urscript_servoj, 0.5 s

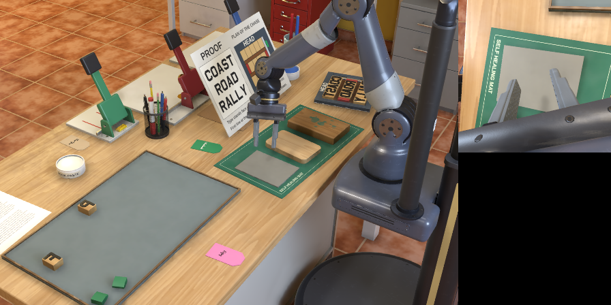R joints -10 30 103 29 58 -119, 394 149 96, -19 38 -90, 93 36 -4, 43. Torso joints 445. Base. Camera -409 1562 1189, 45 -69 -57, -83 -55 0
servoj([-0.1665, 0.5262, 1.7975, 0.5017, 1.0147, -2.0766])
rq_move(155)
set_torso([0.445])
set_base([0.000, 0.000, 0.0000])

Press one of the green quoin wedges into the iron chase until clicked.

servoj([-0.4419, 0.6862, 1.5934, 0.6862, 0.9858, -1.9449])
set_base([0.000, 0.000, 0.0001])
